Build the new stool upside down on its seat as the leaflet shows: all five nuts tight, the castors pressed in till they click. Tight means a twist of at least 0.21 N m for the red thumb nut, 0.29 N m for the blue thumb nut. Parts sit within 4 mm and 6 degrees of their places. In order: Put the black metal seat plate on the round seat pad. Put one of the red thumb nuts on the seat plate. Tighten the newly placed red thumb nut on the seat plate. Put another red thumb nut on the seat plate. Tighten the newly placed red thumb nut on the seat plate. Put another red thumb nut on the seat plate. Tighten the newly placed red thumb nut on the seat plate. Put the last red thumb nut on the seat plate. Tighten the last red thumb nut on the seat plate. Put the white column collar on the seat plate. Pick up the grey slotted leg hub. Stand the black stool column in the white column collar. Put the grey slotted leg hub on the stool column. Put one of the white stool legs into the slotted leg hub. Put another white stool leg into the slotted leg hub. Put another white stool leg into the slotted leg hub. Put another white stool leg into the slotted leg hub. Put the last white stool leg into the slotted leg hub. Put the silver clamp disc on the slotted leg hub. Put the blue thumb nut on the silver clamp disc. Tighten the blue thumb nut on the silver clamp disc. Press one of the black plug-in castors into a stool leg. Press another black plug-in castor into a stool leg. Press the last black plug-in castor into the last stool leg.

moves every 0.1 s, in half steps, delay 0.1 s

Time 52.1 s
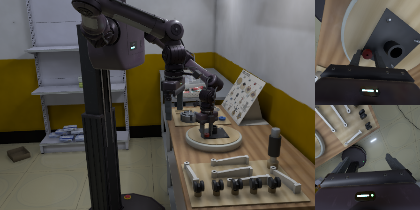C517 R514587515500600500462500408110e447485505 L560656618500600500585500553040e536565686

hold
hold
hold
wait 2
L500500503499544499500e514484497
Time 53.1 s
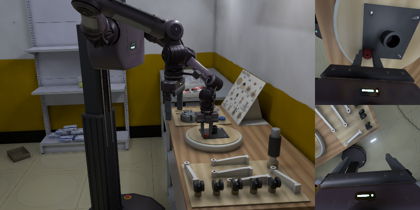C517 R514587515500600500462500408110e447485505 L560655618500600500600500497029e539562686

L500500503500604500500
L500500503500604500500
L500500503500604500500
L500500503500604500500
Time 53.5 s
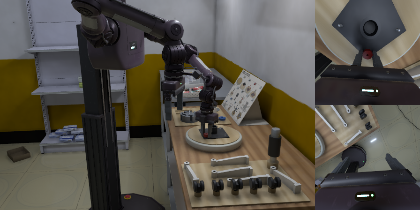C517 R514587515500600500462500408110e447485505 L560655619500600500568500426029e543557685

L500500503500602500500
L500500503500604500500
L500500503500604500500e518472484
L500500503500604500500
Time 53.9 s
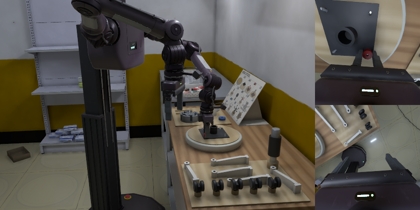C517 R514587515500600500462500408110e447485505 L560656619500600500495500400029e546552683

L500500503500604500500
L500500503500604500500
L500500503500604500500
L500500503500604500500
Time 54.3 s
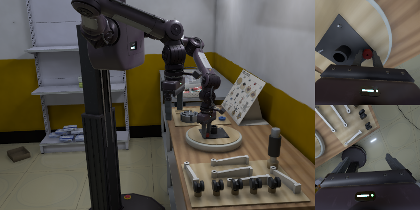C517 R514587515500600500462500408110e447485505 L560656619500600500425500434029e549546681

L500500503500602500500
L499498501500594500500
L499498501500582500500
L499498501500572500500
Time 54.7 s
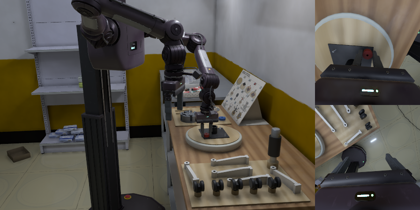C517 R514587515500600500462500408110e447485505 L560656619500600500400500500029e552541678

L500498503500562500500
L500498503500542500500
L499498501500524500500e503488483
L499498501500516500500
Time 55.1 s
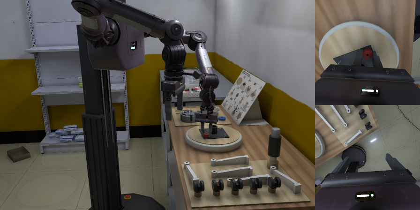C517 R514587515500600500462500408110e447485505 L560656619500600500407500538027e553538675

L499498501500516500500
L499498501500516500500
L499498501500518500500
L499498501500522500500
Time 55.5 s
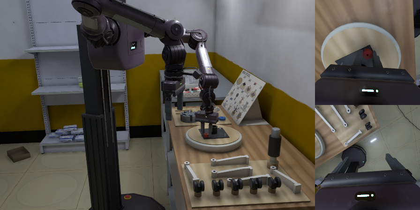C517 R514587515500600500462500408110e447485505 L560656619500600500412500547027e553536674

L499498501499522499500
L499498501499516499500
hold
hold
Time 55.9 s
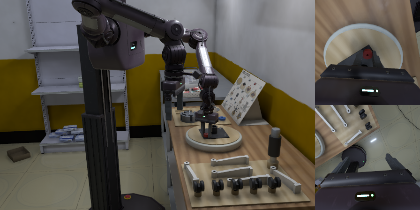C517 R514587515500600500462500408110e447485505 L560656619500600500417500556027e553535673

L499498501500504500517
hold
hold
hold
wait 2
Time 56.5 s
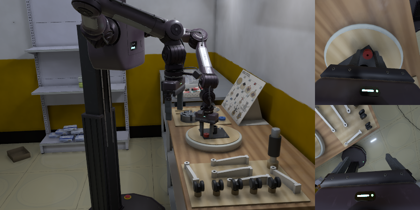C517 R514587515500600500462500408110e447485505 L560655618500600500418500557044e553535673

hold
hold
L500476503
L500450508500496500503
L504436533500476500500
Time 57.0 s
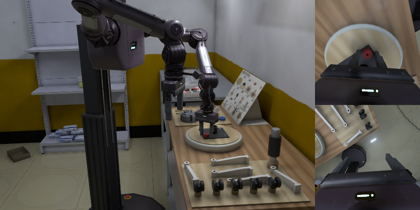C517 R514587515500600500462500408110e447485505 L560654619500600500418500557044e554533673

L510432561500454500500
L519448589499436499500
L522470606500422500500
L522488614500414500500
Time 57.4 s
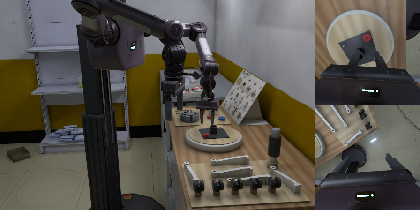C517 R514587515500600501462500408110e447485505 L563640630501600500404501529047e554526690

L522500614500414500500
L522510614500414500500
L523516613500416500500
L523522613500416500500
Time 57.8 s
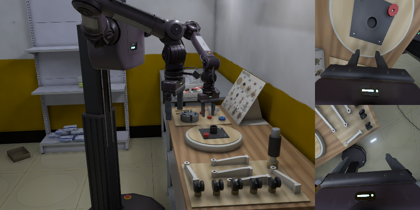C517 R514587515500600500462500408110e447485505 L568640655501600500407501464047e546526712

L523524610500416500500
L520528610500416500500e469504540
L520530610500418500500e475500531
L522532609500418500500
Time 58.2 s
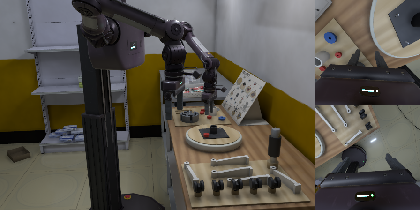C517 R514587515500600500462500408110e447485505 L573645680500600500448500415047e537527724

L520532605501420499500
L517532599501426499500
L517530588500434500500
L513524566500448500500
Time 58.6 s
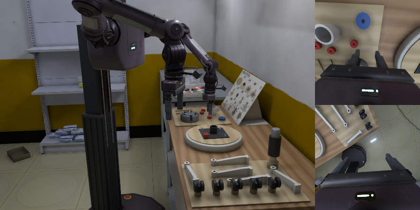C517 R514587515500600500462500408110e447486505 L578653703500600500506500400047e533529729

L509514542500464497500
L503506523501482499500
hold
hold
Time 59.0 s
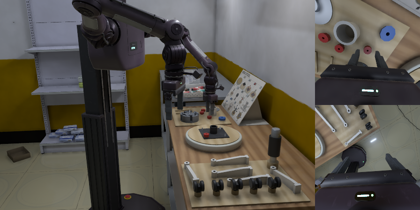C517 R514587515500600500462500408110e447486505 L580657715500600500535500406047e532531729

hold
hold
hold
L497498497
hold
